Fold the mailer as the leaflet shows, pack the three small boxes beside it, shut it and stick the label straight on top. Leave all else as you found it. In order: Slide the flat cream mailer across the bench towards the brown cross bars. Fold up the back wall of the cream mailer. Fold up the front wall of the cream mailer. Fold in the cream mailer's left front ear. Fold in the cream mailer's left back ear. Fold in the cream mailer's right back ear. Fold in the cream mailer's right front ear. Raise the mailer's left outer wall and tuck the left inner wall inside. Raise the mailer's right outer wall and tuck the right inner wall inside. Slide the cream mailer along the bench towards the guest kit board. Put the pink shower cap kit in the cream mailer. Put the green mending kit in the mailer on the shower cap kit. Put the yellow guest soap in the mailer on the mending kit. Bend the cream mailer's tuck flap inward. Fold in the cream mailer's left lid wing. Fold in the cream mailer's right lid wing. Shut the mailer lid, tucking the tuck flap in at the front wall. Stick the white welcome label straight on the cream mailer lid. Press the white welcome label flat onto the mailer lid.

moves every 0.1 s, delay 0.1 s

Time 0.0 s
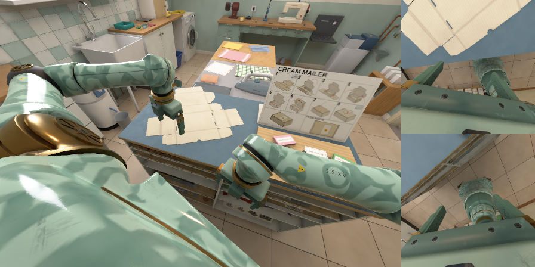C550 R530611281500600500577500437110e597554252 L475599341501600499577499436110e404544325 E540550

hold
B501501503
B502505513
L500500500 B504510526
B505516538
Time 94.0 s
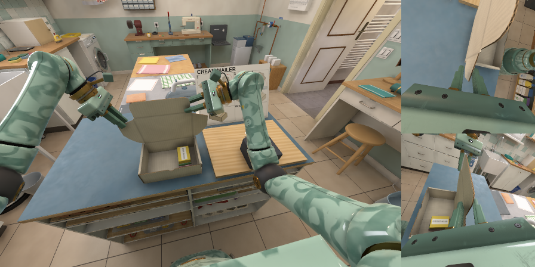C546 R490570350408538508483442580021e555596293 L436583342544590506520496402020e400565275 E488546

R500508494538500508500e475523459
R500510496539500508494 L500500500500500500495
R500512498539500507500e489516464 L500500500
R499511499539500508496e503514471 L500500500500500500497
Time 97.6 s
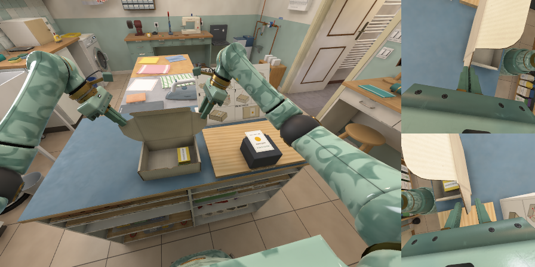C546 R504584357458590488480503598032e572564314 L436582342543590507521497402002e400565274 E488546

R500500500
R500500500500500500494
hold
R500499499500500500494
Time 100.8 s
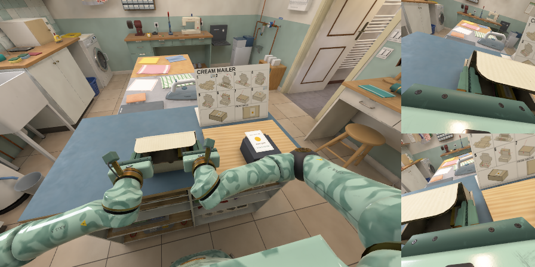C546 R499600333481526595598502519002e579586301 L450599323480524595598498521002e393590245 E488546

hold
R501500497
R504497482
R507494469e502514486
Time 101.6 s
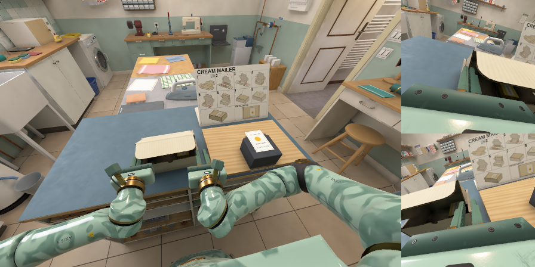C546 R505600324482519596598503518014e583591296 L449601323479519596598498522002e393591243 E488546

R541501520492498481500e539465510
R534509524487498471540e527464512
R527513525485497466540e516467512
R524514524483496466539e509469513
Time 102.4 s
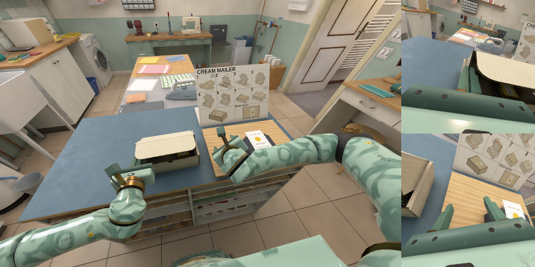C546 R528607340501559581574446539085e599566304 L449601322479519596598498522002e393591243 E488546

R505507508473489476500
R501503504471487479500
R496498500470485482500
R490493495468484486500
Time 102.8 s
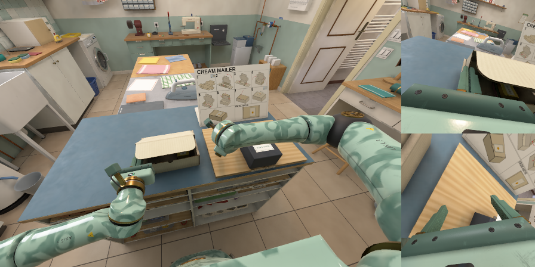C546 R531611344516582555545444570100e594557310 L449601322479519596598498522002e393591243 E488546

R483486490467482492500
R478479487467481497500
R473473484469480502500
R470467481470479506500
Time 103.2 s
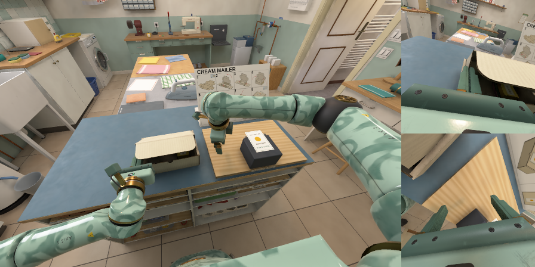C546 R524605341519597518517479596100e585550315 L449601322479519596598498522002e393591243 E488546

R466461479471478510500
R466460480473479512500
R478474487483487509500
R492490494493495504500
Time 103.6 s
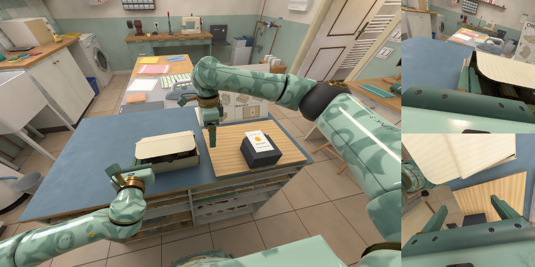C546 R511590334507598481486520597100e575542318 L449601322479519596598498522002e393591243 E488546

hold
hold
hold
hold
R476502497
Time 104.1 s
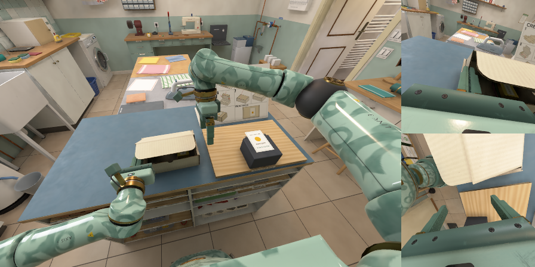C546 R509588332505597475480525595100e573541318 L449601322479519596598498522002e393591243 E488546

R451503495499499500500e452504502
R437504493e437505500
R437504492499499499500
R441505492500499500500
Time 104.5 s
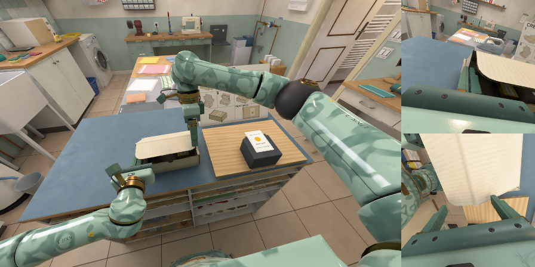C546 R493589331505596474480527594100e558543318 L449601323479519596598498522002e393591243 E488546

R445506492
R456510493
R470513494 L501499499500500500512
R485510497500500500500 L501499499500498500500
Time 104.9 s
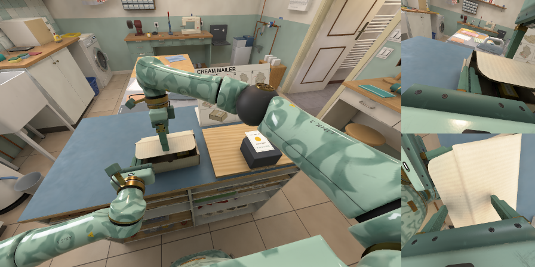C546 R471592327506596473479527594100e534543313 L449601322479519596598498522002e393591243 E488546

L502499497501497499500
L504497483
R500500499 L507494470
L501494473
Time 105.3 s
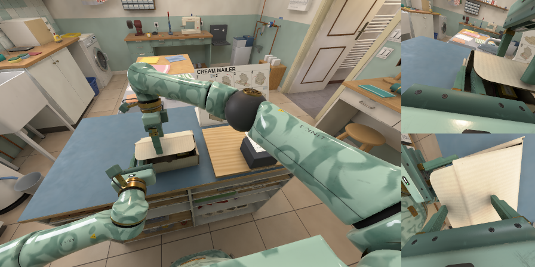C546 R467594327506596473479528594100e529544310 L450600320477519595597497524014e395593242 E488546

L490497487498501501500e486490491
L469505504488509501500e458456492
L454510515478516500500e440426487
L458509526476517499500
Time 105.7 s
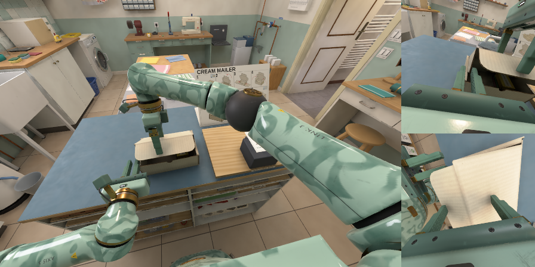C546 R467594327506596473479528594100e529544311 L445600314481525595598499520014e387587237 E488546

L473505534478515498500
L483504540480513499500
L486503538483512499540
L492503526489508499540
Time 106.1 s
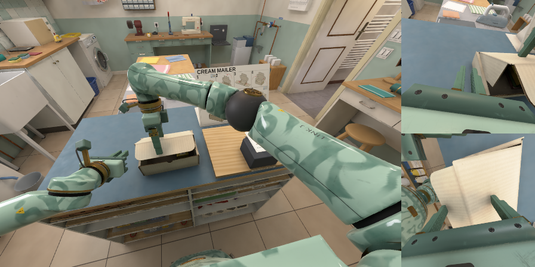C546 R467594327506596473479527594100e530544311 L432604327502554584600502497014e374564237 E488546

L499503512496504499540
L502506503499501500537
L501507501
L501507500
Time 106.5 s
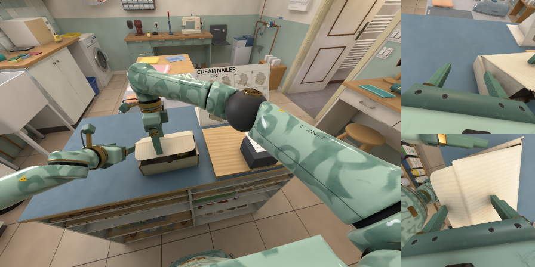C546 R467594327506596473479527594100e530544311 L431605334508562578599500489089e374561241 E488546

L501507499
L501507499
L500507500
L500504500
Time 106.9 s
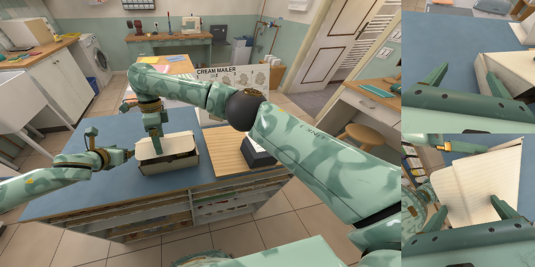C546 R467594327506596473479527594100e530544311 L431609334508562578599500489089e375563241 E488546

hold
hold
R500504501508500502494 L500503499
R500507502515500503500 L500505499
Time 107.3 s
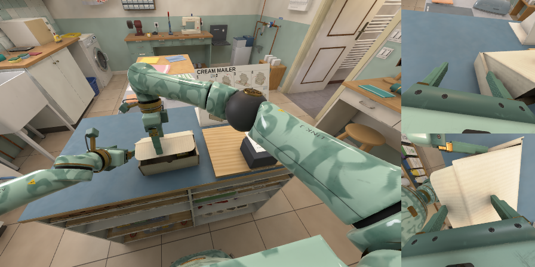C546 R467594327506596473479527594100e530544311 L431609335509561578599500489089e375563241 E488546

R500508503518500504494 L500506499
R499508504518500504500 L500507499e501500502
R499508505518500504494 Le501499503
R499507506518500504500
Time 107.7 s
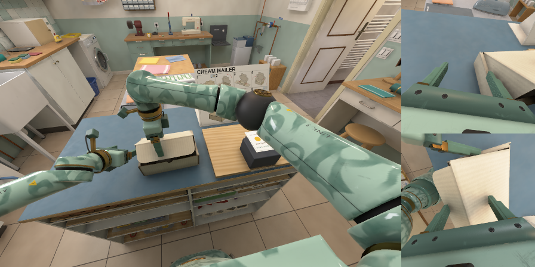C546 R467597328501600497478504597089e537547314 L431610335509561579599499490089e375564241 E488546

R499506507519500504494
R499506508519500504500
R499506508519499504494
R499505508517500504500
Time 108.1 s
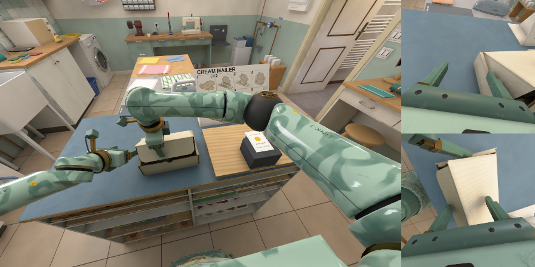C546 R466600330495597523479477595078e542549315 L431610335509560579599498490089e375563241 E488546

R499503506511500502494
R500502503505500500500
R500505501504500500494
R501509499506500501500 L500506500
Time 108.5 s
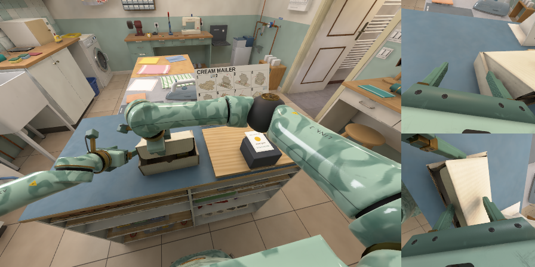C546 R466601332491592538479461590066e544550316 L431610335509560579599498490089e375563241 E488546

R501510498507500501500
R501510498506500501500
R501510498499500500497
R501510498492500498506
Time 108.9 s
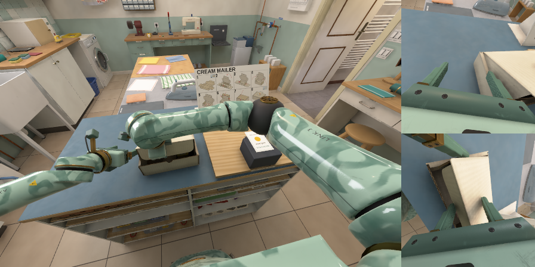C546 R466604331489588546480453586061e544552315 L431610335509561579599498490089e375563241 E488546

R501509498486500496490
R501508499484500496500
R500506499488501498509
hold
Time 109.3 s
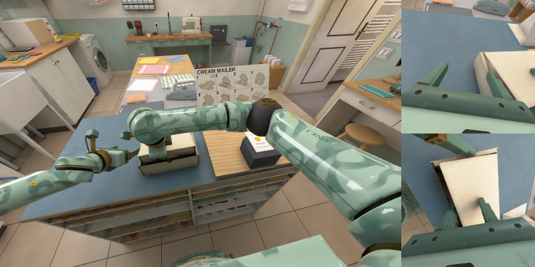C546 R466606329492594533478466591049e544553315 L431610335509561579599498490089e375563241 E488546

hold
R500501501499500499500
hold
hold
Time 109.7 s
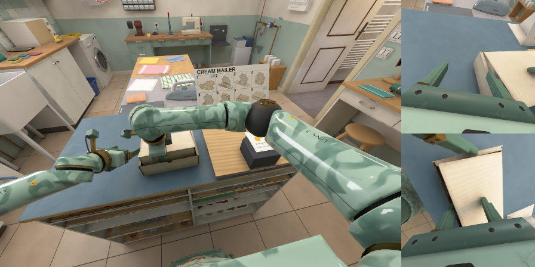C546 R466607329493595529479470593059e543553315 L431610335509561579599498490089e375563241 E488546

R500503499493500499505
R501505496488500497513
R502507492487500497500
R503508489490500497500
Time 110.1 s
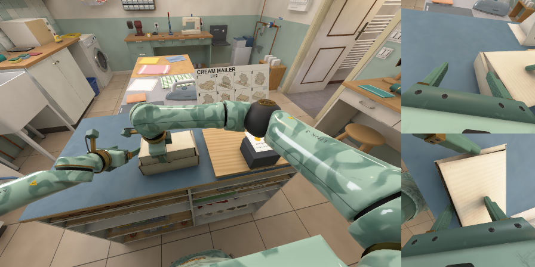C546 R467608328495597522478478595072e542553315 L431610335509561579599498490089e375563241 E488546

R503510489493500498500
R502511492 L499504499
R501511495 L498492497
R500509498 L495478493
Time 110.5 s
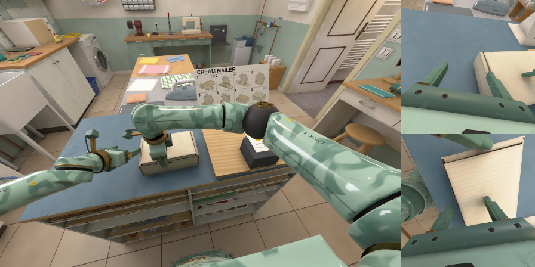C546 R468611325497599513478487597072e542555314 L431610335510561579599498490089e375563241 E488546

R500505499 L487464486
L481462480500500501500
L486475485
L494491494
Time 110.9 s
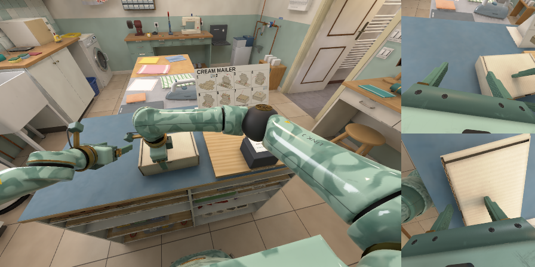C546 R468613324497599513478487597072e542556314 L426598329508562578599500490089e371556235 E488546

hold
L500500500
R501498499
R504483500499502498500
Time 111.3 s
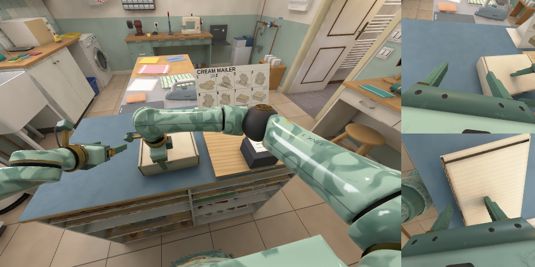C546 R468613324497599513478487597072e542556313 L425596328508562578599500490089e370554233 E488546

R509467502499505495500
R519470506499513487500
R530484510498520479500
R537493514501524477500
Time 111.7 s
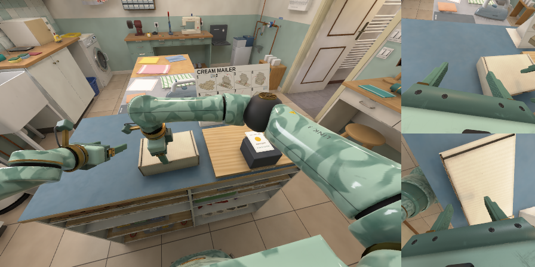C546 R472604325507599512485490598072e541547315 L425596328508562578599500490089e370554233 E488546

R542494515505525478460
R547494516511526479500
R550495517515526480500
R551496518518525481500
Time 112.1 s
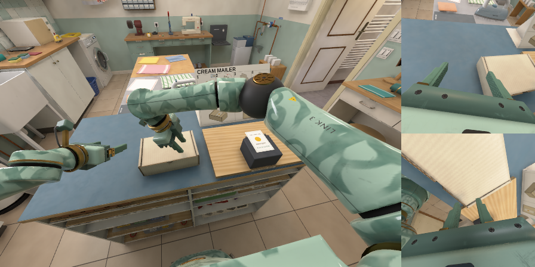C546 R489602331540591509516483597032e537536314 L425596328508562578599500490089e370554232 E488546

R550497518520524481500e500486498
R550498518522522482500e499491499
R550500518523521482500
R551501518525519482500
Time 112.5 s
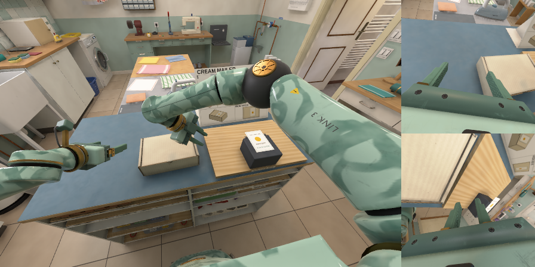C546 R509601339566573514538450578032e537530313 L425596328508562578599500490089e370554233 E488546

R551501518526517482500e500505500
R551502518528515483500e503511502
R551504518529514483500e505518503
R550505518530511484500e506522504
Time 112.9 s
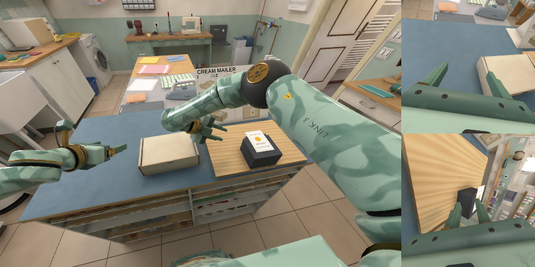C546 R530602347586548518538418543032e537532314 L425596328508562578599500490089e370554233 E488546

R546505516528509485500e508525504
R530503510518505490500
R512501503
R501499500502500499500
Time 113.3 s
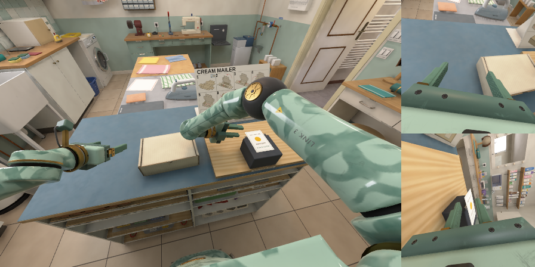C546 R548604353595524519523403506032e540540315 L425596328508562578599500490089e370554232 E488546

hold
hold
R510503501
R519504502
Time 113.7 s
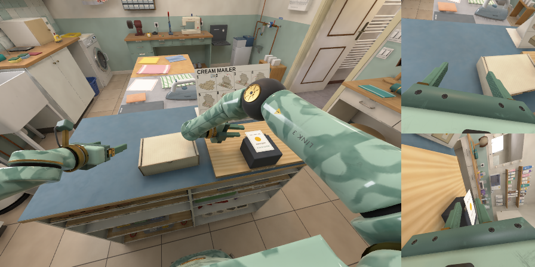C546 R548603353596522519522403504032e539540315 L425596328508562578599500490089e370554233 E488546

R525504503
R524502504
R516501503
hold
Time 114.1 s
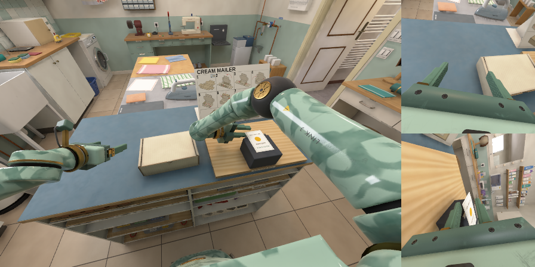C546 R557605355596523519522403504032e546540317 L425596328508562578599500490089e370554232 E488546

hold
R499499499500500500496
hold
R501500499500500500496
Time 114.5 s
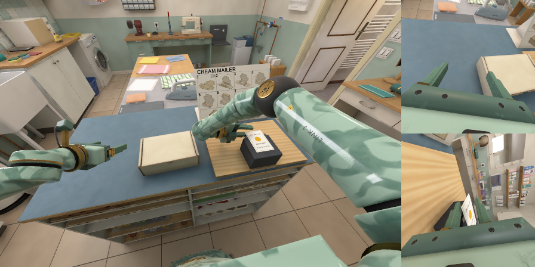C546 R559605355596523519522403504029e548540317 L425596328508562578599500490089e370554233 E488546

hold
R500500500500500500496
hold
R500499499500500500496
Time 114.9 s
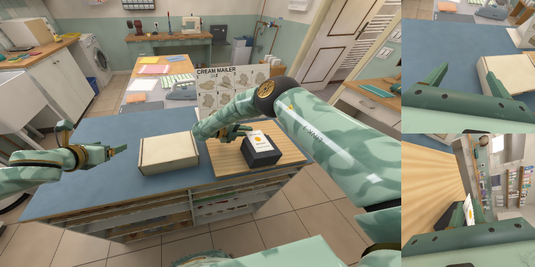C546 R559605355596523519522403504021e548540317 L425596328508562578599500490089e370554233 E488546

hold
R500499500500500500496
R500500500
R500500500500500500497
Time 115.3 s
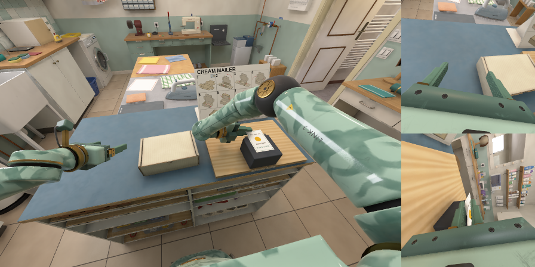C546 R559605355596522519522403504013e547539317 L425596328508562578599500490089e370554233 E488546

hold
R500499499500500500497
hold
R500500499500500500497
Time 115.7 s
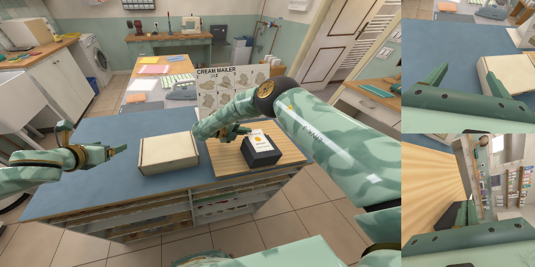C546 R558605355596522519522403504003e547540317 L425596328508562578599500490089e370554232 E488546

hold
R501499499
hold
hold
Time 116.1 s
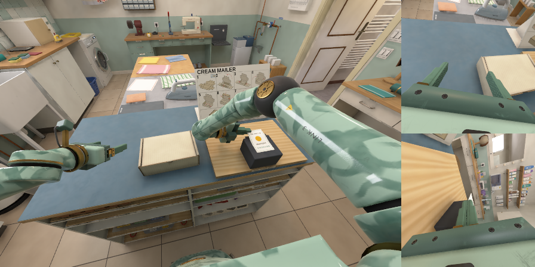C546 R558605355596523519522403504000e547540317 L425596328508562578599500490089e370554233 E488546

R500487500
R500475500500499501500e507478501
R497468499499496503500e513468500
R494469497497492507500e519466500
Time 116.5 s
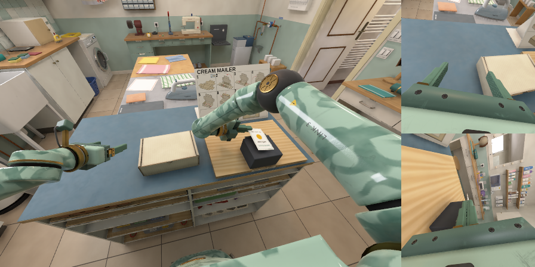C546 R558600355595523520522403504000e549535317 L425596328508562578599500490089e370554232 E488546

R488476495494484513500e533466499
R482486493492477517500e544476499
R478491492490474519500e552488498
R477493493488473518500e553501497
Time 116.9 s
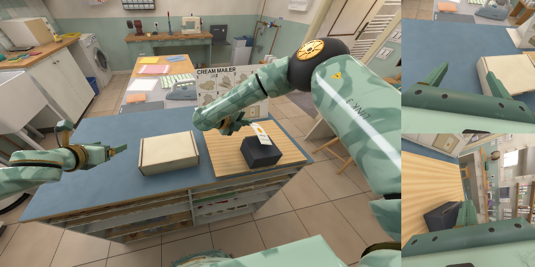C546 R554591353584540537536408518000e561522317 L425596328508561578599500490089e370554233 E488546

R476493494487472516500e551512496
R476495492486472514500
R476496492486471513500
R475496493486470511500
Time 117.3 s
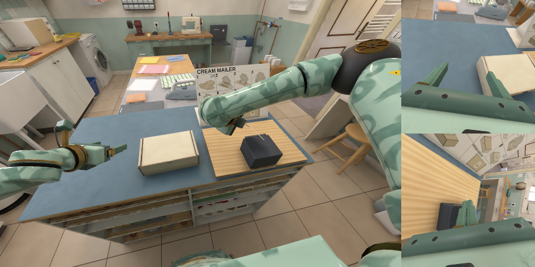C546 R543587350552566554543425550000e582525315 L425596328508562578599500490089e370554232 E488546

R475497492486469508500
R474498491487468506500
R473499491489467504500
R472500491491466502500
